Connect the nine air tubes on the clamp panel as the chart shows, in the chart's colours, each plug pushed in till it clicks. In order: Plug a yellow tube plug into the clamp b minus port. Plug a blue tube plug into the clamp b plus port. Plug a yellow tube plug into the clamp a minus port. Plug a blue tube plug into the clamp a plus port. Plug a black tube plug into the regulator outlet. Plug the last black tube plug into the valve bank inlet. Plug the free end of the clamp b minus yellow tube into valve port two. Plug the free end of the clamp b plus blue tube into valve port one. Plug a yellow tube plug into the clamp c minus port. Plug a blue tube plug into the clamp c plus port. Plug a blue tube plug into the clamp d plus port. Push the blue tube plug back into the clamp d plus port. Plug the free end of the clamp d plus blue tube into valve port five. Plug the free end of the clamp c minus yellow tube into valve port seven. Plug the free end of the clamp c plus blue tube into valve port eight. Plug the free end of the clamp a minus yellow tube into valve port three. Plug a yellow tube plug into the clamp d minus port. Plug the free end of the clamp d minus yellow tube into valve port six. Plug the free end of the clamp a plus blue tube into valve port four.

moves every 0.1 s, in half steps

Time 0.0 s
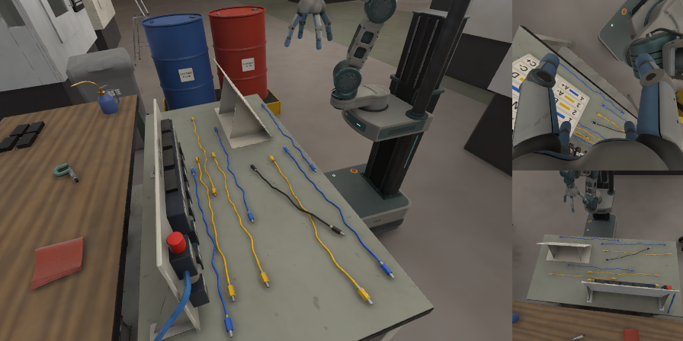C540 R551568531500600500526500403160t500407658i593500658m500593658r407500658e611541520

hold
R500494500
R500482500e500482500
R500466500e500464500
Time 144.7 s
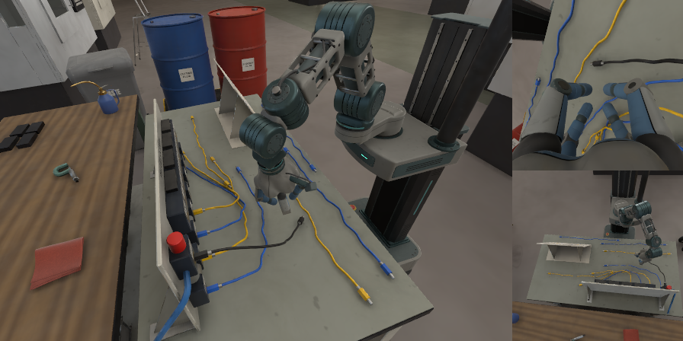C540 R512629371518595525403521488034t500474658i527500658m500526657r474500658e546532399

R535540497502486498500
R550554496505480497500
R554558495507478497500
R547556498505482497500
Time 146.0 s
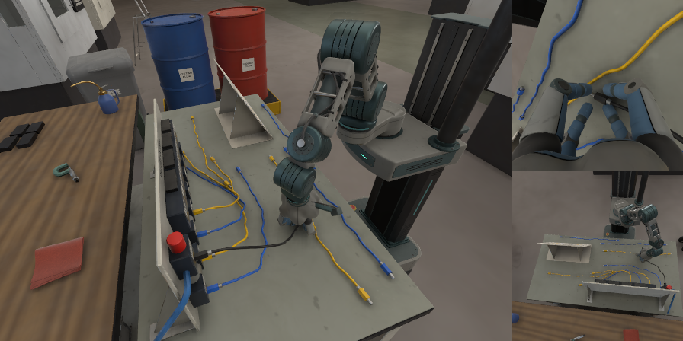C540 R527652371516593532408525471034t500474658i526500658m500526657r474500658e547538388

R500504500
R500504502t500506500i495500500m500495500r505500500
R500504502t500506500i495500500m500495500r506500500
R500504502t500506500i501500500m500501500r505500500
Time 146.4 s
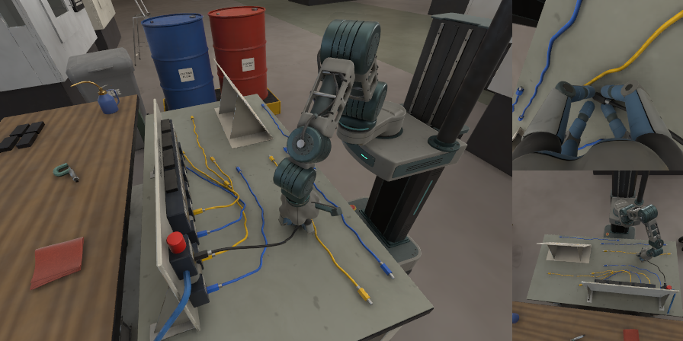C540 R527653371515593532408525471021t500482658i521500658m500521658r480500658e547538388

Rt500506500i501500500r506500500
Rt500506500r506500500
Rt500502499r506500499
R500502500t500500499r506500499
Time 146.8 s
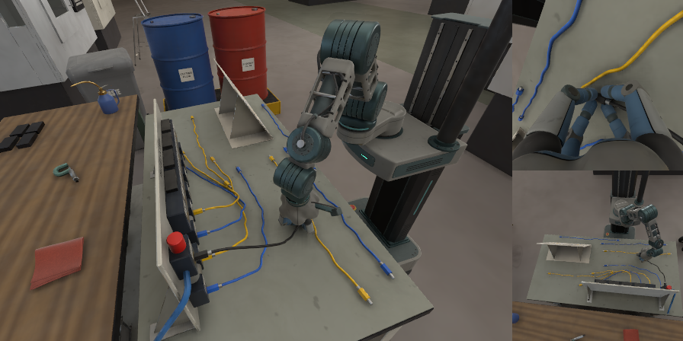C540 R527653371515593532408525471016t500487658i521500657m500522657r485500658e547538388

Rt500507497i492500497m500492497r508500496
hold
R500500500
hold
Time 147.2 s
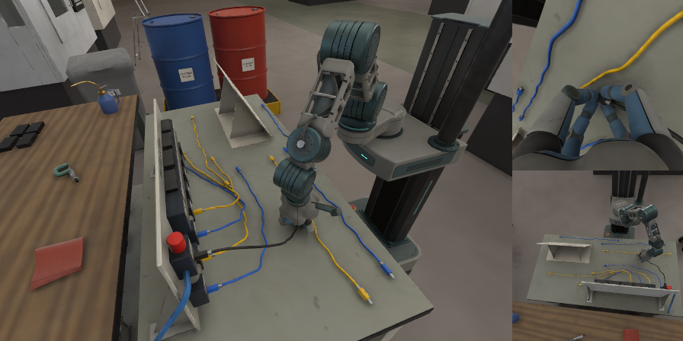C540 R527653371516593532408525471014t500489658i520500657m500521657r487500657e547538388

R500498500t500506497i492500496m500492496r507500496
R500494500i491500496m500491496r508500496
R500490500t500507496i490500495m500489495r509500495
R500482502t500507496i489500495r510500494
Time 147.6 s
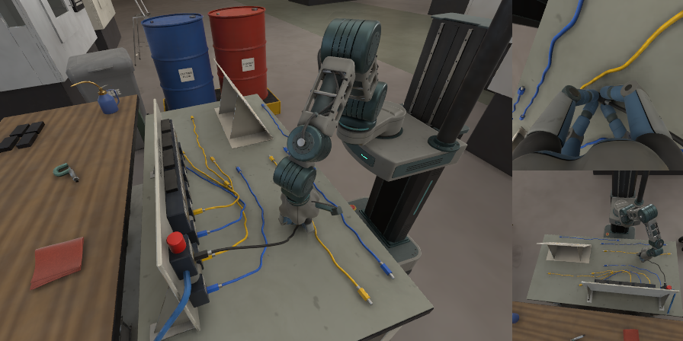C540 R527652371516593532408525471012t500490657i519500657m500521657r489500656e547538389

R500476502t500508496i488500495m500488495r511500494
R500470500t500508496i487500494m500487494r512500494
R500470500t500509495i487500493m500485493r513500493
R500480500i485500492m500484492r514500491
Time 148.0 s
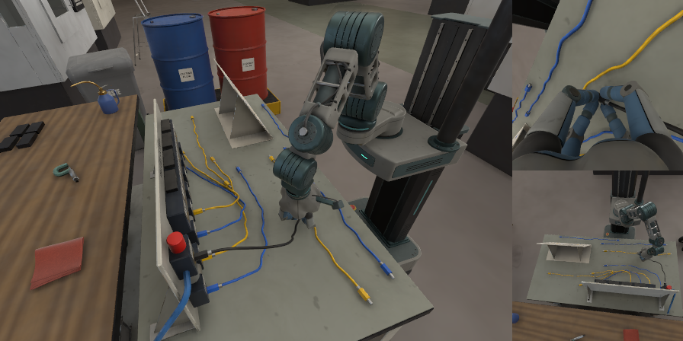C540 R527646371515593532408525471011t500491656i519500657m500520657r490500656e549535391

Rt500510494i484500492m500483492r515500491
Rt500511494i483501491m500482491r516500490
Rt500512493i482501490m500481490r517500489
Ri481501490r518500489
R496496499500494500500t500513493i480501489m500479489r519500488
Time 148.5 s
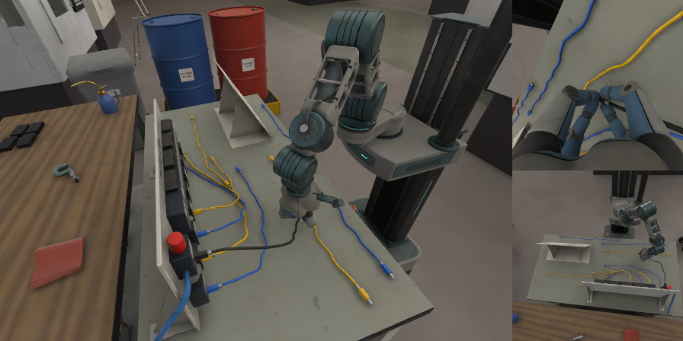C540 R527645371516593532408525471010t500491656i518500656m500520656r490500656e549535391

R492490500500484500500t500514492i479501488m500478488r520500487
R485484501500474500500t500514491i478501487m500477487r521500486
R483478503500466500500t500515491i477501487m500476486r522500486
R481476502500462500500i476501486m500475486r523500485
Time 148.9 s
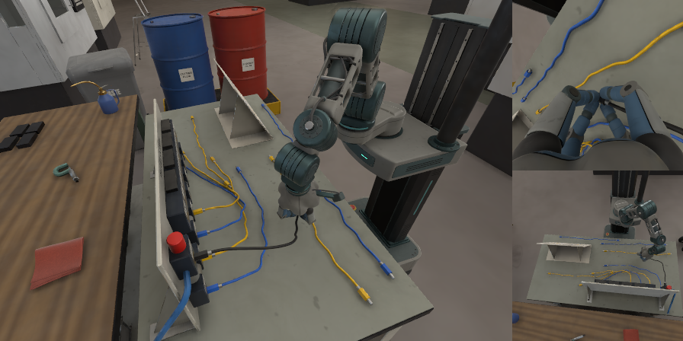C540 R524642372510593534414525456009t500492656i518500656m500520656r490500656e550534392

R481478502500462500500t500516490i475501485m500474485r524500484
R480478500502462500500t500517489i474501484m500473483r525500482
R480478500502462502500m500472483r526500482
R482478500500462502500t500518488i473501482m500471482r527500481
